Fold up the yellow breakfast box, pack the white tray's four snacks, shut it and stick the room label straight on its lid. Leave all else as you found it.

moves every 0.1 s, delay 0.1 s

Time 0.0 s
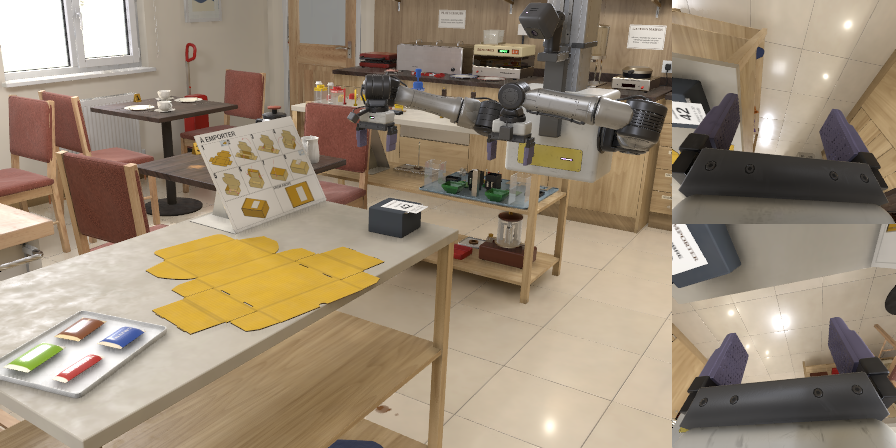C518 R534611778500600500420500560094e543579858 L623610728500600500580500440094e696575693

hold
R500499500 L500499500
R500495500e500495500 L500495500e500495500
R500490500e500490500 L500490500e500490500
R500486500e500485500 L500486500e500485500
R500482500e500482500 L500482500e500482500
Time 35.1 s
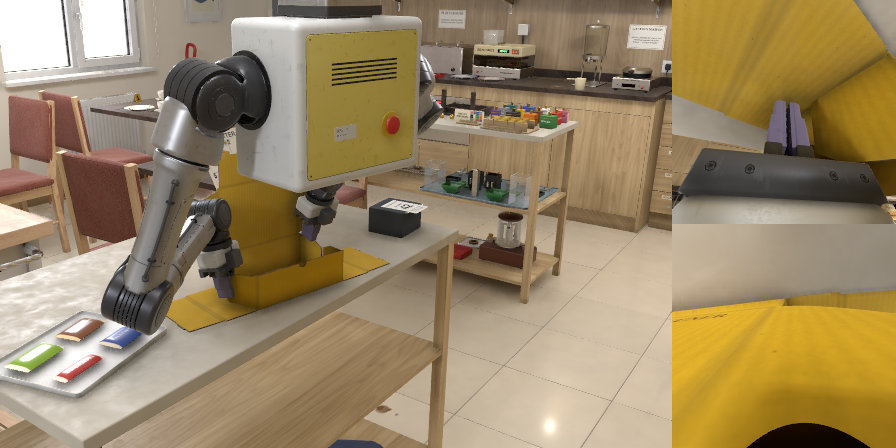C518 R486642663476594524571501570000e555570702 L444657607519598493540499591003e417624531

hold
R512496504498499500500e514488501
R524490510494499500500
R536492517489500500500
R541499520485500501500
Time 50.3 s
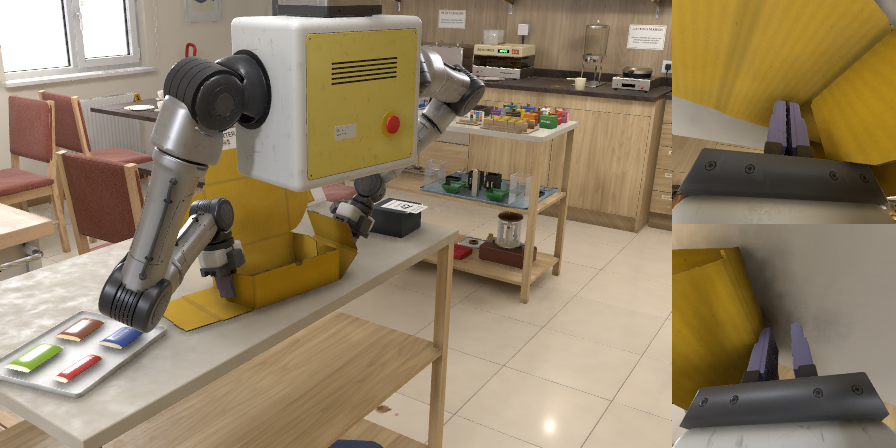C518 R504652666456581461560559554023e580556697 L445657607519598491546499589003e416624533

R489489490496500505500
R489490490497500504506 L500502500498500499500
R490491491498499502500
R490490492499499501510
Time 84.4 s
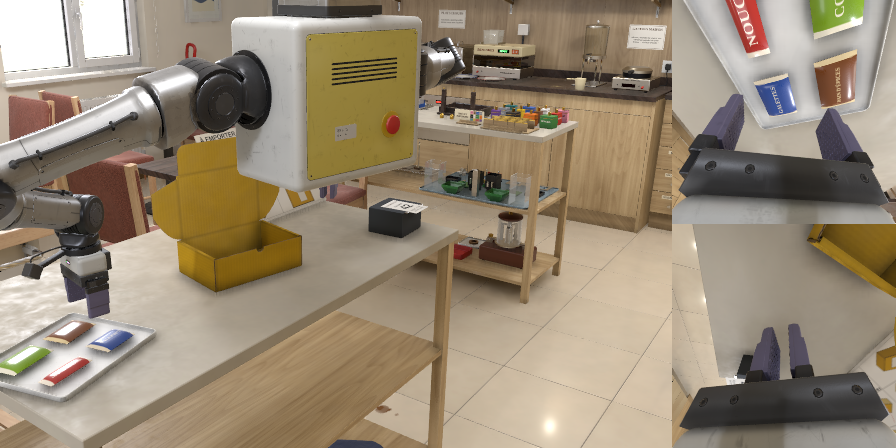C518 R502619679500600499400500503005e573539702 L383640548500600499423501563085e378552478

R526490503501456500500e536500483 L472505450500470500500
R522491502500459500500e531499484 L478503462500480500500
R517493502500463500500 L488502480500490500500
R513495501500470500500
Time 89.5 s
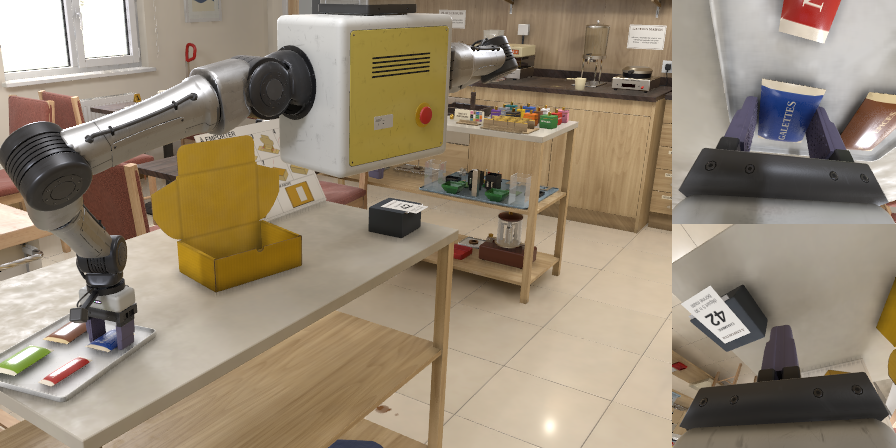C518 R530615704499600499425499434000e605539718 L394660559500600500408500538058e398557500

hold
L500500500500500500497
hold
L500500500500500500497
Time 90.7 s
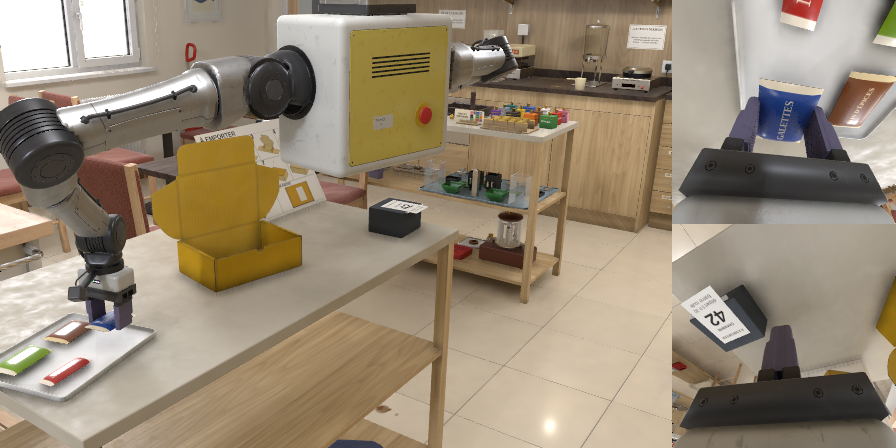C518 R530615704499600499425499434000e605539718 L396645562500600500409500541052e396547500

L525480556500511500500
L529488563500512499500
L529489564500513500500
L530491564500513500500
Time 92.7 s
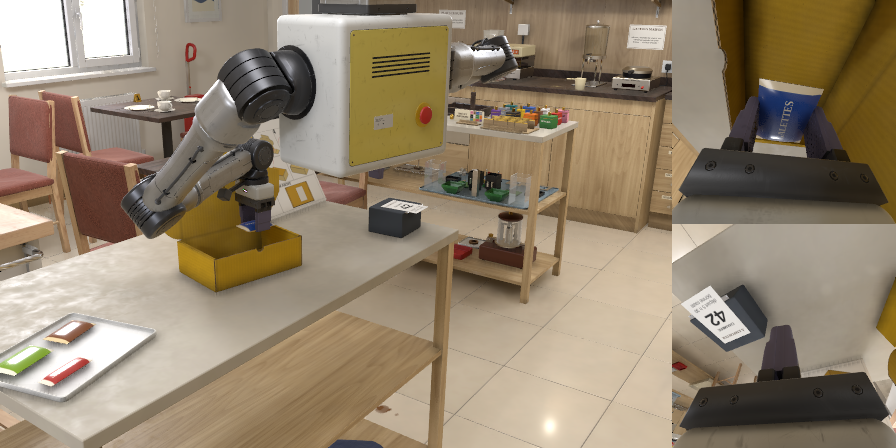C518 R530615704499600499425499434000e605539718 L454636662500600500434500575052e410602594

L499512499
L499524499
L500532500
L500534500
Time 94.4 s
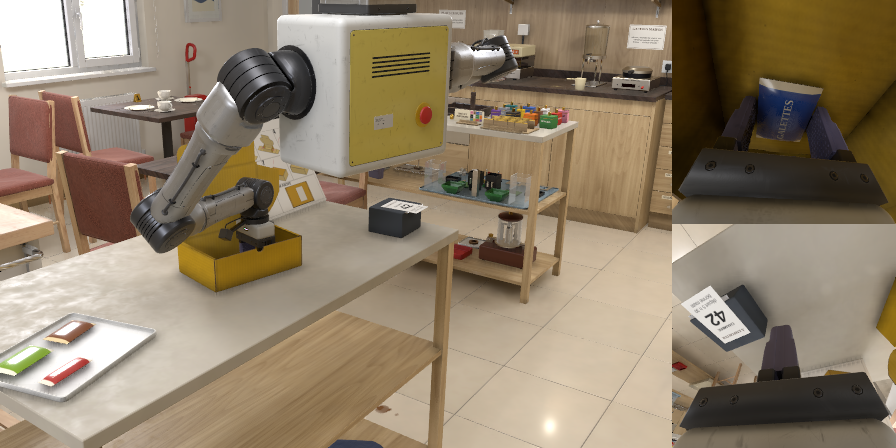C518 R530615704499600499425499434000e605539718 L454660662500600500434500575066e416608590

hold
L501490500
L501473500
L499457500
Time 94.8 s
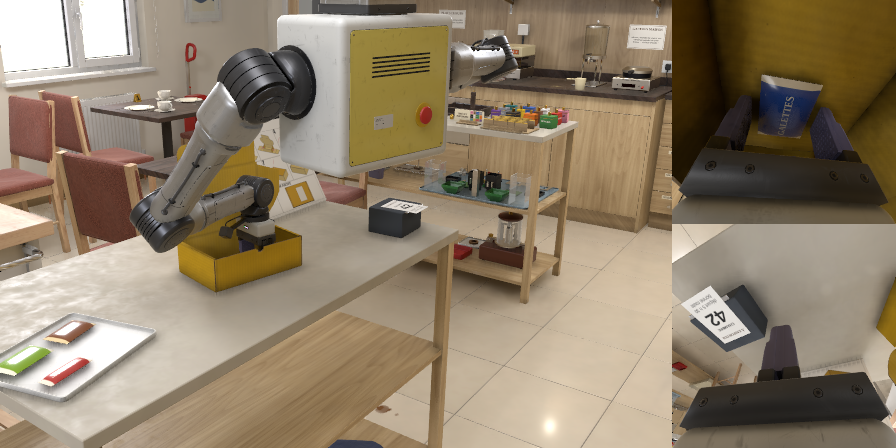C518 R530615704499600499425499434000e605539718 L454657662500600500434500575069e415608590

L499448500
L492450492
L479460479e474484485
L465476465e461476469
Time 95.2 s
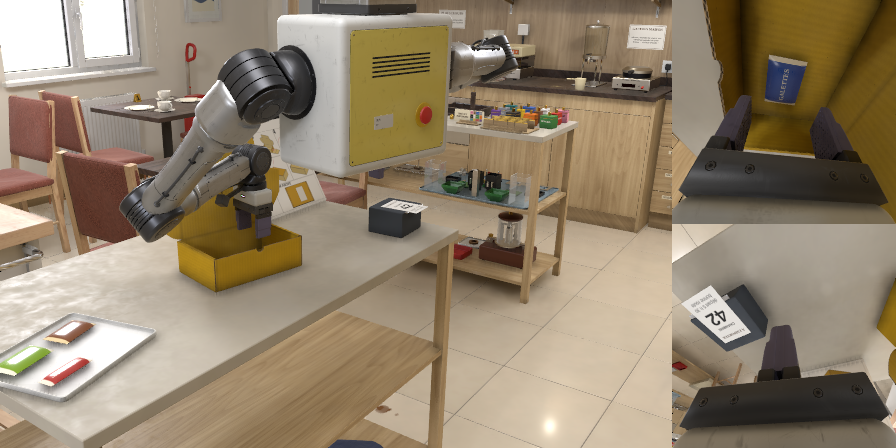C518 R530615704499600499425499434000e605539718 L450635658500600500434500575069e407601590

L457490457e460476454
L454499454500499500505e467480443
L454502453500497500500
L453501453500495500500
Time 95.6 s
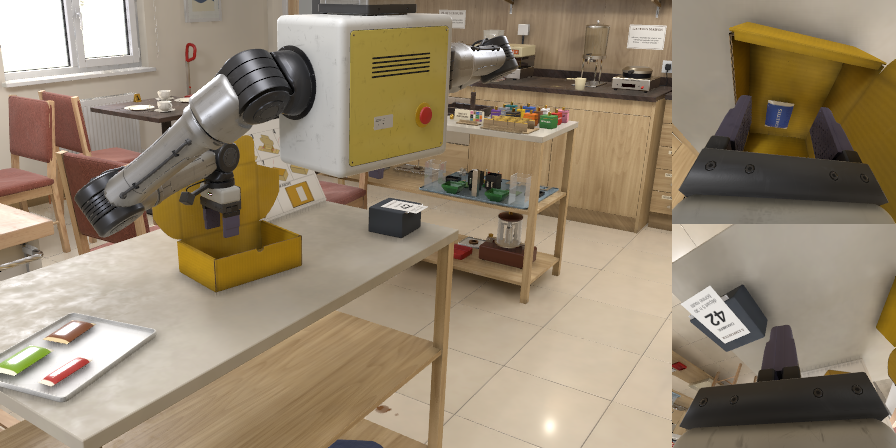C518 R530615704499600499425499434000e605539718 L431633640500600501432499574069e393592567

L453501453499493500500
L454502452499491500500
L455503452500490500500
L456504451500489500500
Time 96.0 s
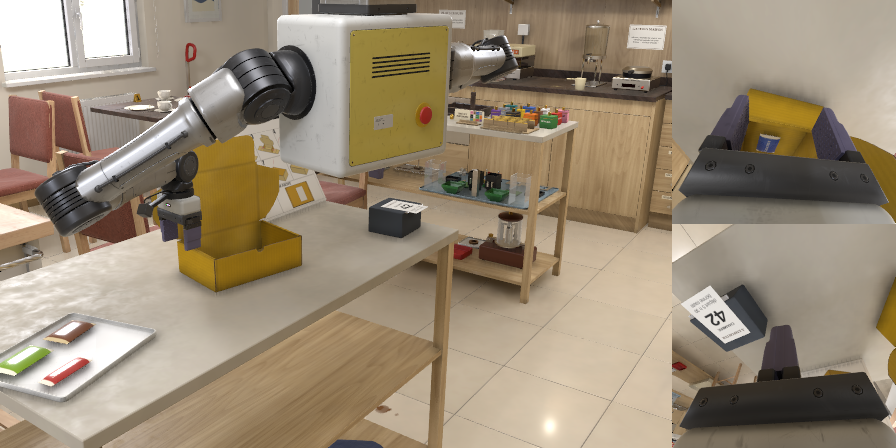C518 R530615704499600499425499434000e605539718 L411633619500600500424500565074e388581541

L457505450500489500500
L458507450500489500500
L459508449500488500500
L460508449500489500500
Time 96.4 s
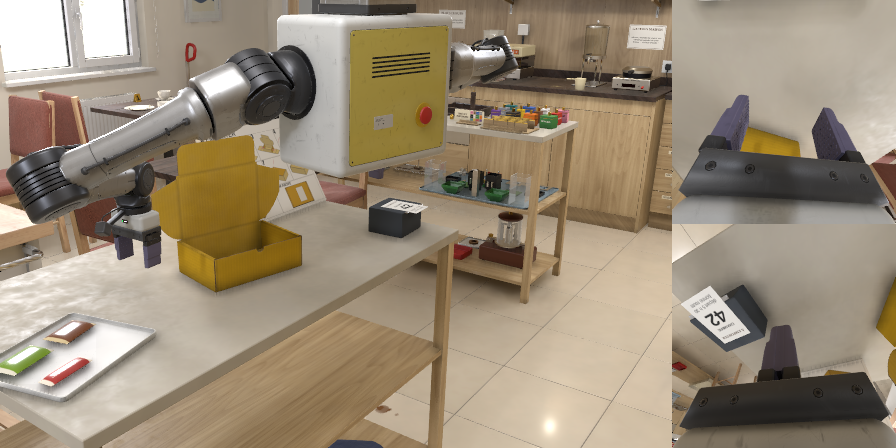C518 R530615704499600499425499434000e605539718 L396636601500600500415500553074e388571524

L460508448500489500500
L460508448500490500500
L460508449500491500500
L464507454500492500500
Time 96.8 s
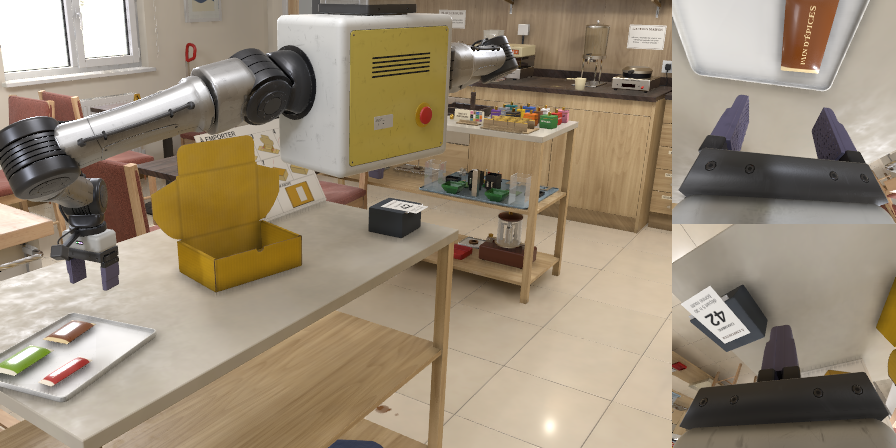C518 R530615704499600499425499434000e605539718 L376640576500600500408500538074e392553506

L471506463500494500500
L481504476499496500500
L491502489
hold
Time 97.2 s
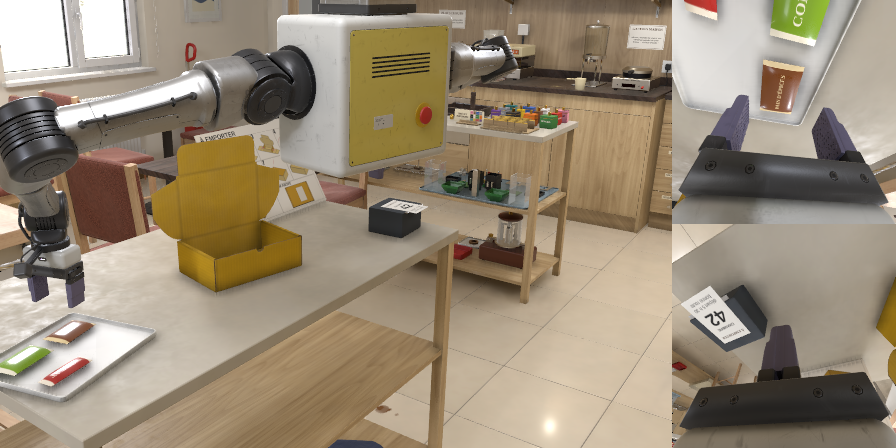C518 R530615704499600499425499434000e605539718 L367641565500600500405500532074e394548503

hold
hold
L505513504500500500497
L508527508500499500500
L509535508
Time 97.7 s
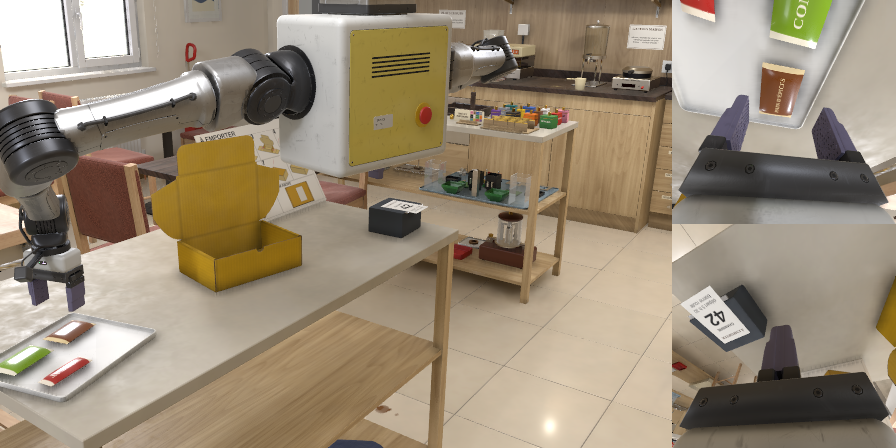C518 R530615704499600499425499434000e605539718 L369645566500600500405500532074e393549504

L505533505
L502528502
L501522501500500501497
L500512500
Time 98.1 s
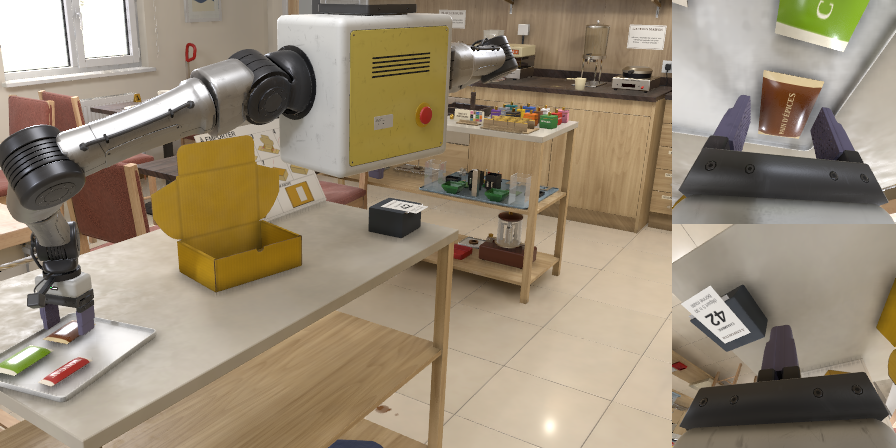C518 R530615704499600499425499434000e605539718 L371658567500600500405500531068e393560508

L500504500500500500497
hold
L500500500500500500497
L500500500
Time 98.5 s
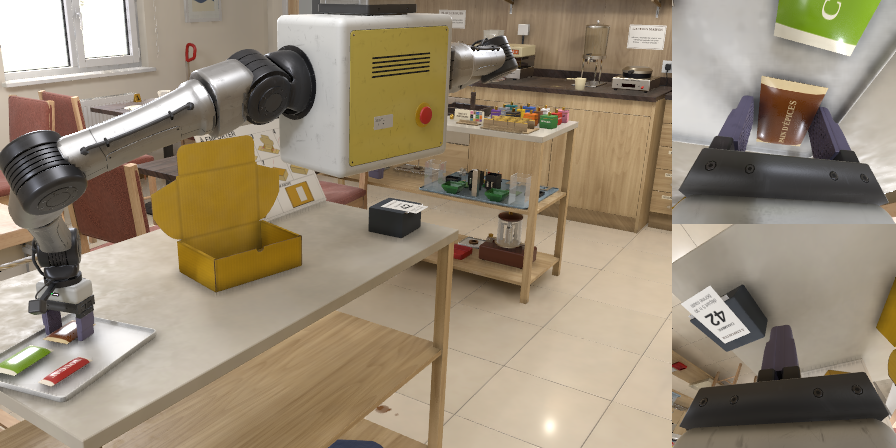C518 R530615704499600499425499434000e605539718 L371660567500600500405500531062e393562509

L500500500500500500497
hold
L500500500500500500497
hold
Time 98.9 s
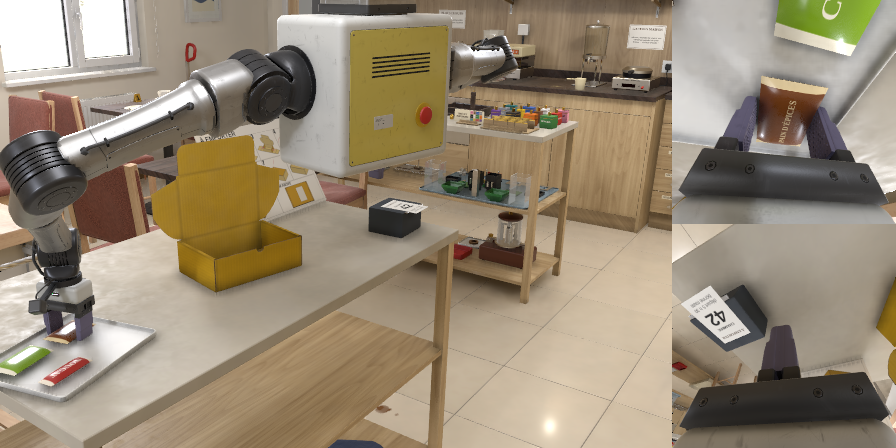C518 R530615704499600499425499434000e605539718 L371660567500600500405500531056e393562509

L500500500500500500497
hold
L500500500500500500497
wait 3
L500482500
L501464502500501500500
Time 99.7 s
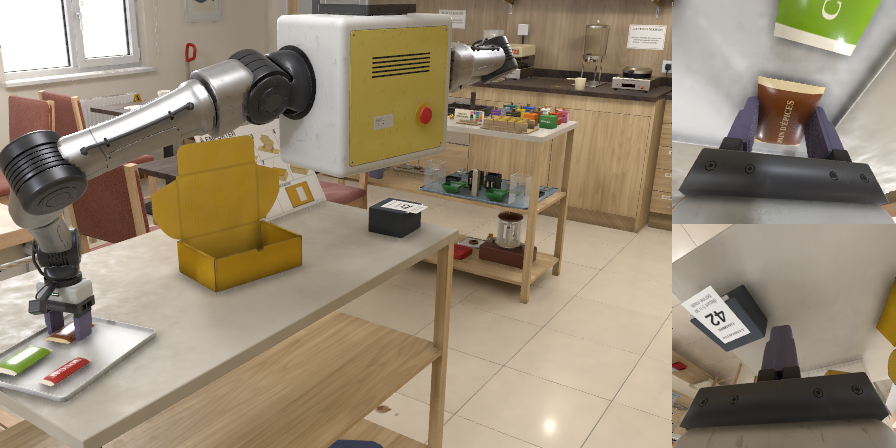C518 R530615704499600499425499434000e605539718 L371660567500600500405500531054e393562509

L506454509500505500500
L516456520500510500500
L528468535500514500500
L536482547500515500500e492517518
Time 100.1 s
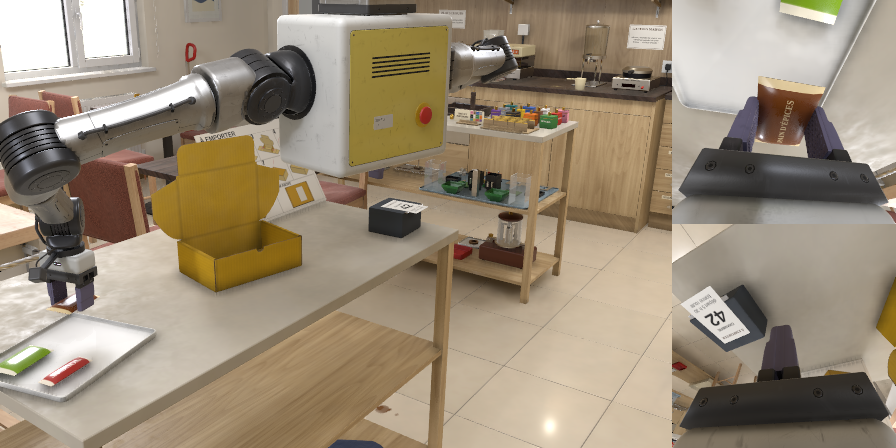C518 R530615704499600499425499434000e605539718 L374643572500600500407500538054e393553505

L542490554500516499500
L542490555500517499500
L542491554500516500500
L542492554500515500500
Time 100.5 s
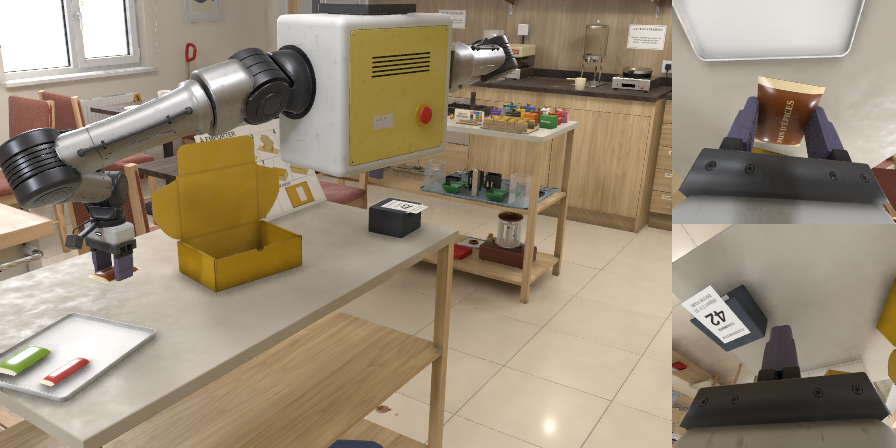C518 R530615704499600499425499434000e605539718 L393636595500600500421500561054e388567520

L543494554500513500500
L544496553500511500500
L545498553
L545501552501502499500
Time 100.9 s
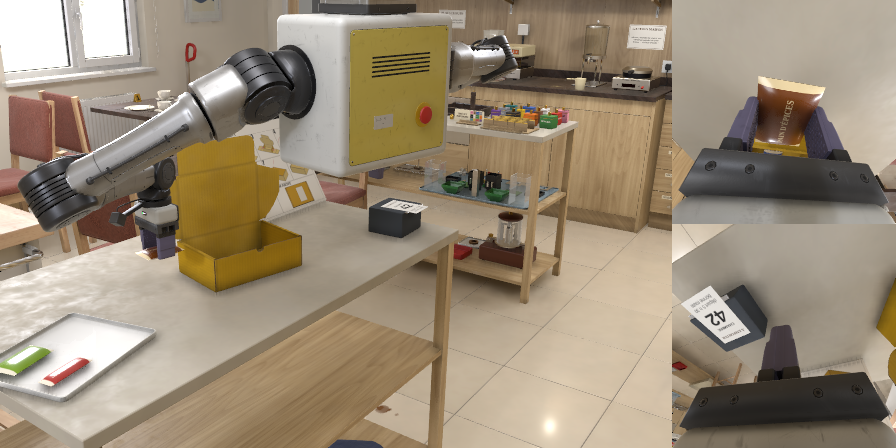C518 R530615704500600500425499434000e605539718 L409634615499600500432500573054e388580537

L545503552
L545504549
L538503543500500500500
L529502532
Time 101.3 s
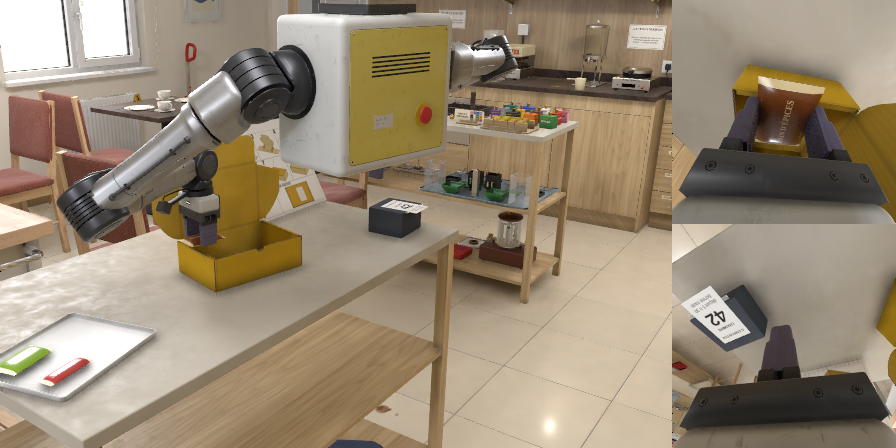C518 R530615704500600500425499434000e605539718 L428635637500600500433500574054e393593563

L515501517
hold
L500500500
hold
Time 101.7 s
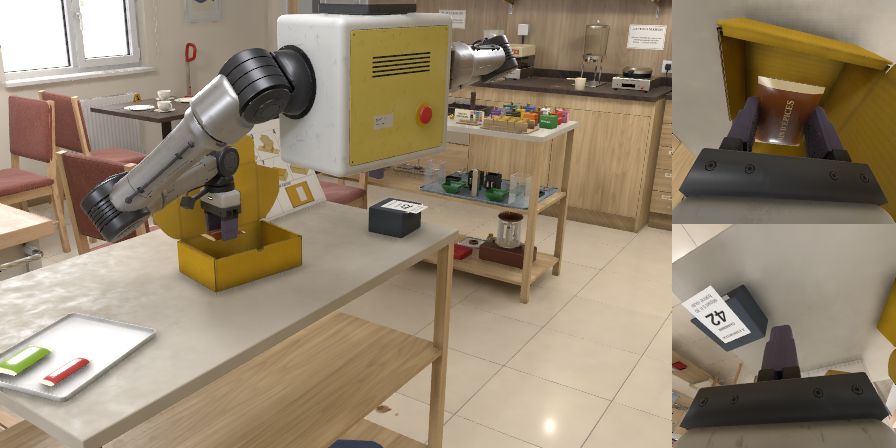C518 R530615704499600499425499434000e605539718 L436636646500600500433500574054e397597574

hold
hold
L500512500
L500525500
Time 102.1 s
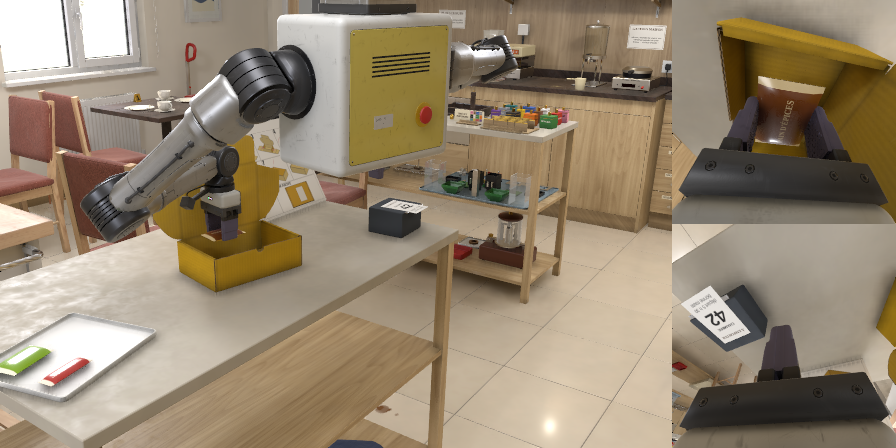C518 R530615704499600499425499434000e605539718 L436636646500600500433500574054e398597574

L500533500
L500534500
L500534500
L500533500
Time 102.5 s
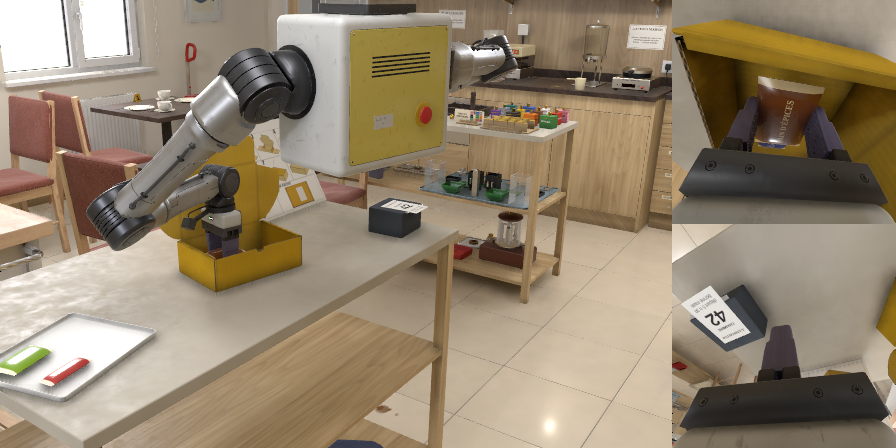C518 R530615704499600499425499434000e605539718 L436650646500600500433500574054e400600573

L500526500
L500518500
L500509500
hold
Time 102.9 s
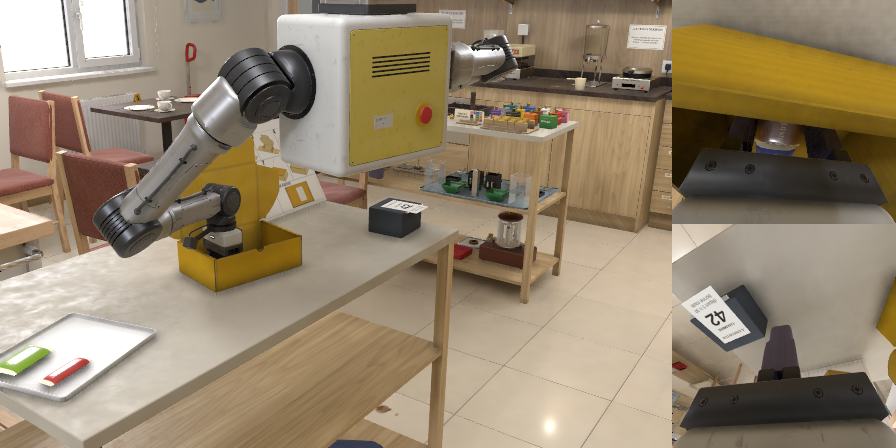C518 R530615704499600499425499434000e605539718 L436660646500600500433500574054e403603572

hold
hold
L500500500500500500517
hold
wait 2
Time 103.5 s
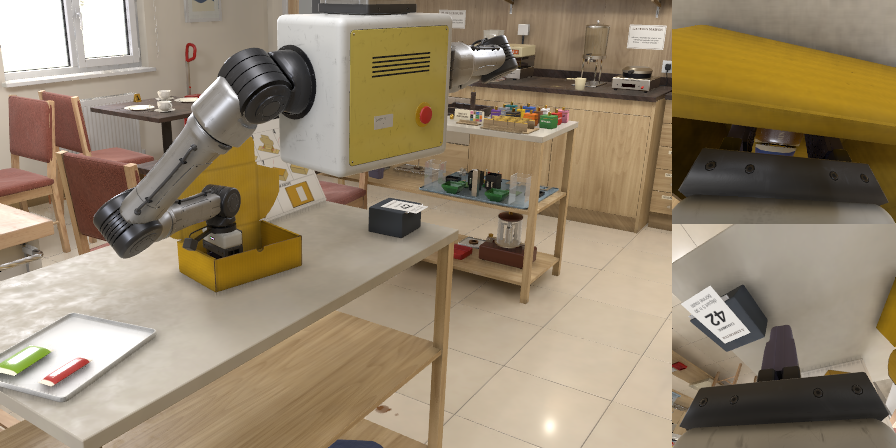C518 R530615704499600499425499434000e605539718 L436660646500600500433500574061e404604572

hold
hold
L500489500e494495502
L500471500
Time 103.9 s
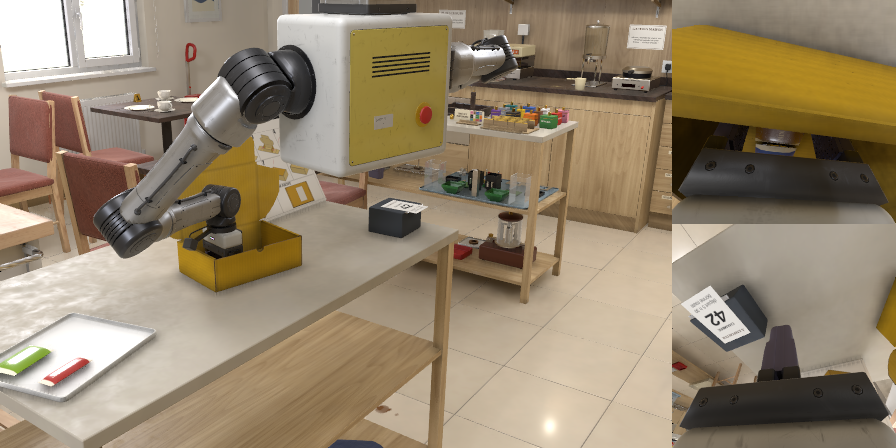C518 R530615704499600499425499434000e605539718 L436660646500600500433500574071e404604572

L499455500
L499447499
L492450490
L479462474
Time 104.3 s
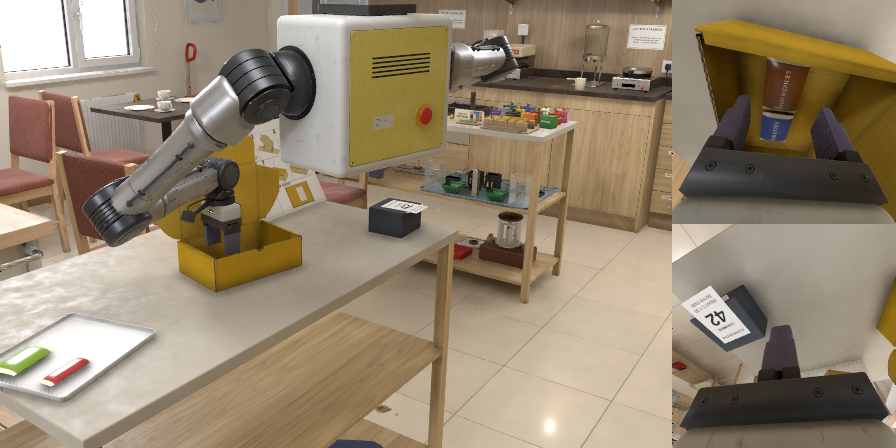C518 R530615704499600499425499434000e605539718 L435641646500600501433500575071e399599573

L467479458
L460492449
L458500446499499500523
L458503446500497500500
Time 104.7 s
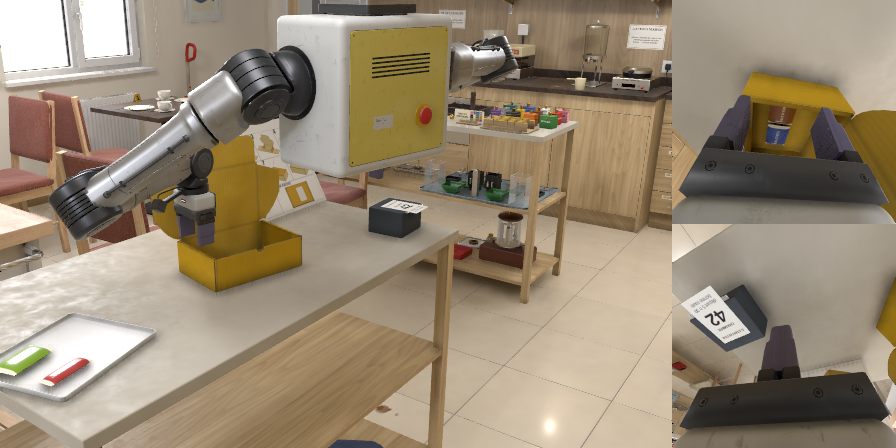C518 R530615704499600499425499434000e605539718 L421633628500600500433500574071e390589556

L459504446500495500500
L460504445500493500500
L461505445499491500500
L462505444500490500500
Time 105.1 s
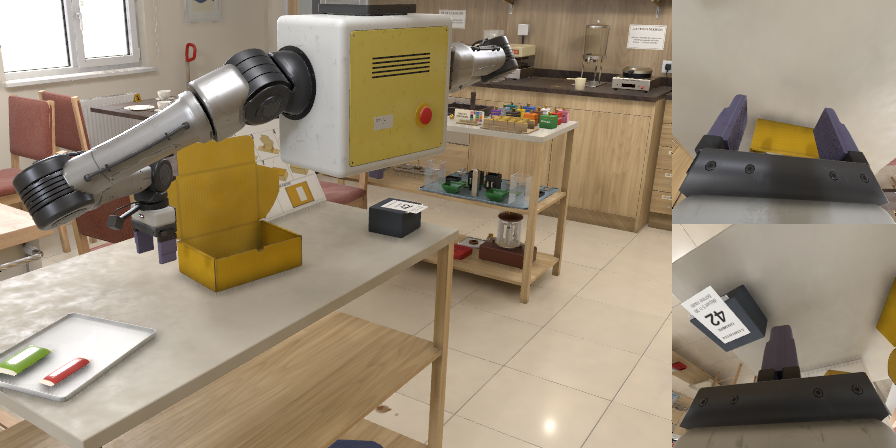C518 R530615704499600499425499434000e605539718 L404634605500600500427500569083e388575529

L462506444500489500500
L462506444500489500500
L462506445500489500500
L462506444500488500500
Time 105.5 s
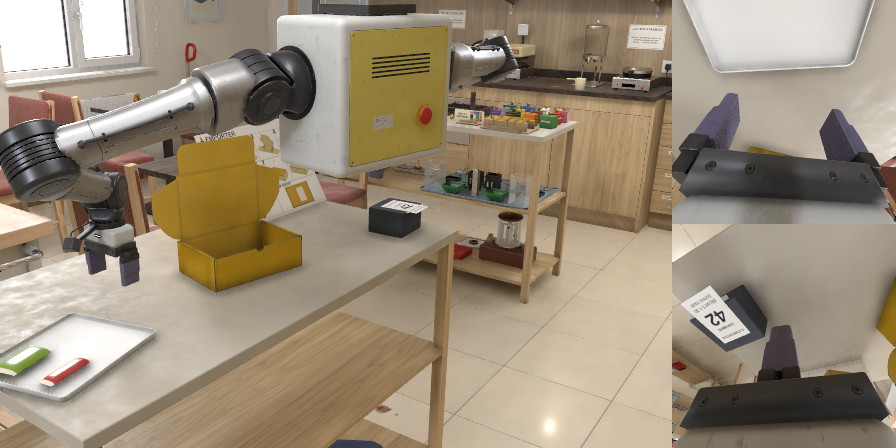C518 R530615704499600499425499434000e605539718 L388637581500600500417500556094e391557509

L462506443500488500500
L462505444499489500500
L462505444499490501500
L463506445500491501500
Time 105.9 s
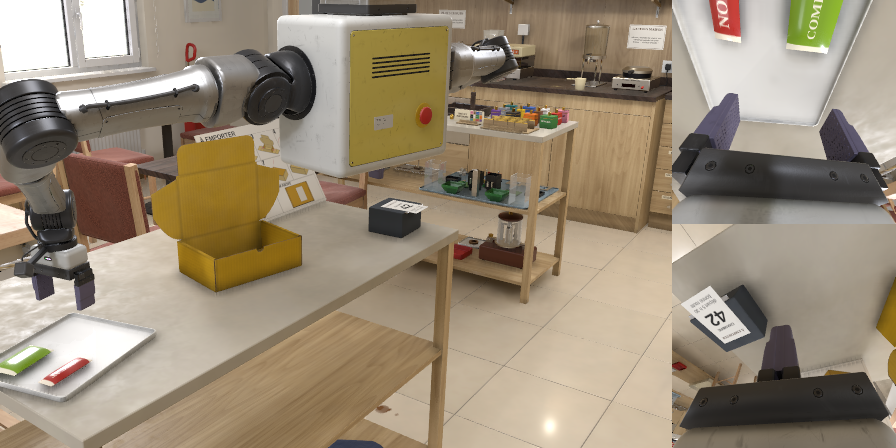C518 R530615704499600499425499434000e605539718 L370639554500600500408500540094e396539499

L466506449500492500500
L472504459500494500500
L482502474500496500500
L493501488
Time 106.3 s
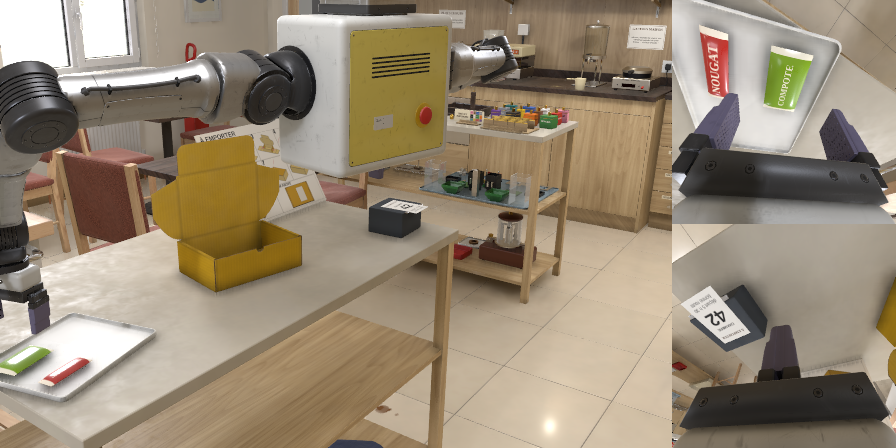C518 R530615704499600499425499434000e605539718 L358641538500600500405500532094e397536497

hold
hold
L503514505500502500497
L506527510500504500500
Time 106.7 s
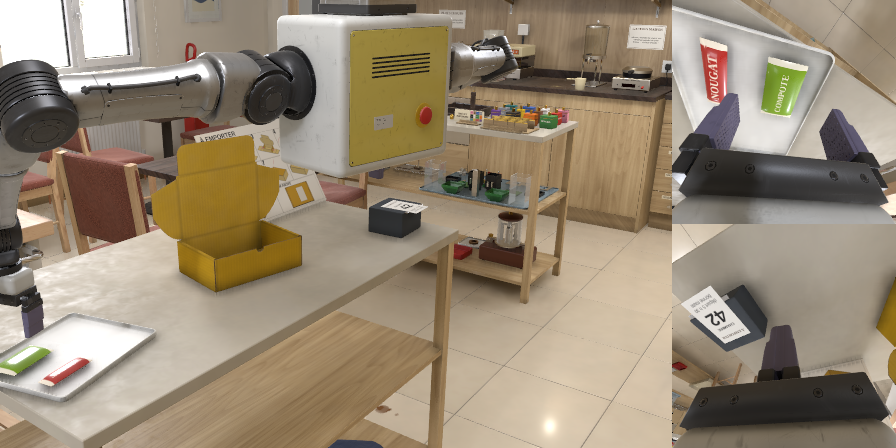C518 R530615704499600499425499434000e605539718 L357642536500600500405500531094e397535497

L507535510
L504533506500502501500
L501528503500501501497
L501522502500501500500
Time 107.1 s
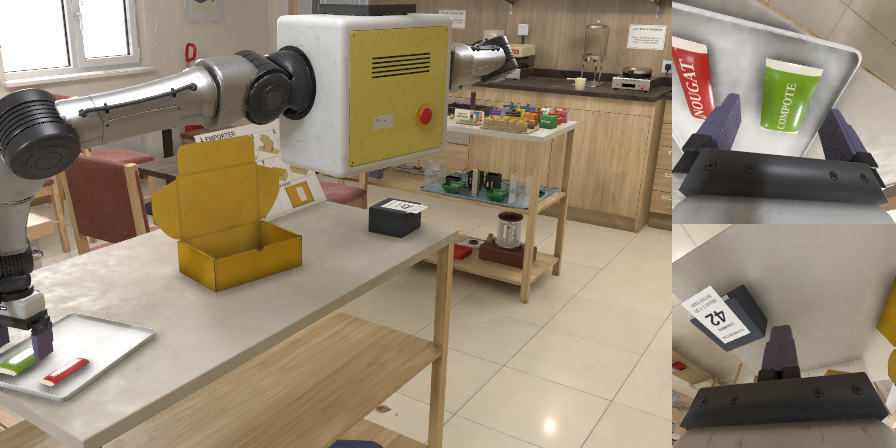C518 R530615704499600499425499434000e605539718 L360657540500600500406500535088e395548501

L500513500500500500497
hold
L500500500500500500497
hold
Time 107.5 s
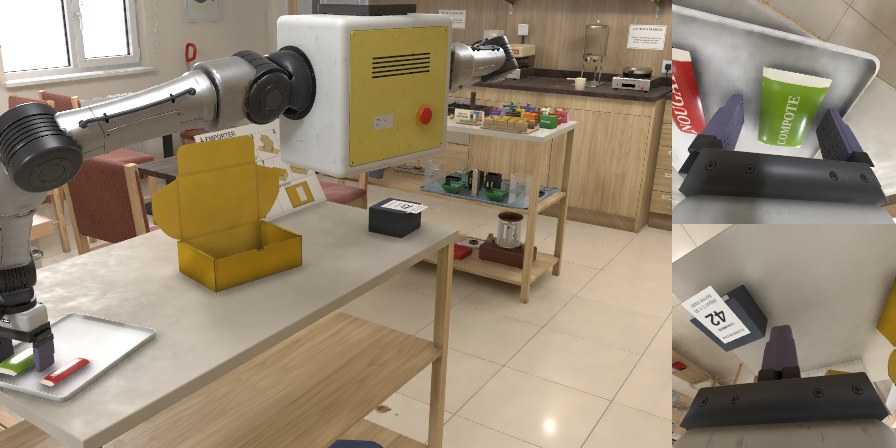C518 R530615704499600499425499434000e605539718 L360660539500600500406500535082e395551502

L500500501500500500497
hold
L500500500500500500497
hold
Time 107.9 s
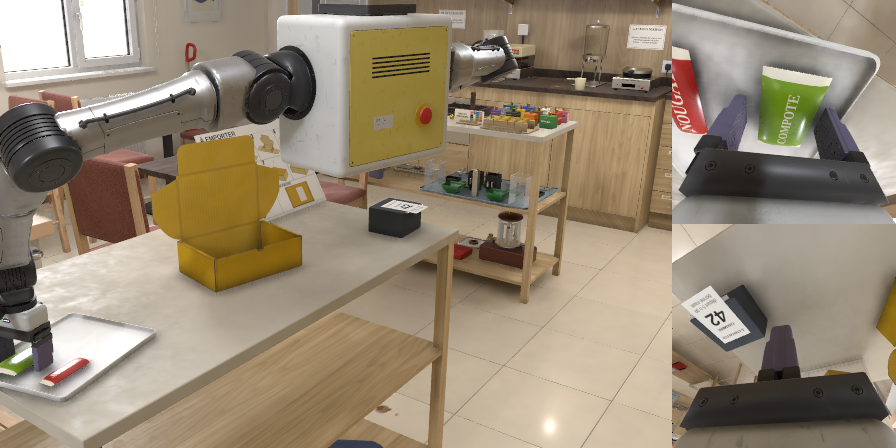C518 R530615704499600499425499434000e605539718 L360660540500600500406500535076e395551502

L500500500500500500497
L500500500
L500500500500500500497
hold
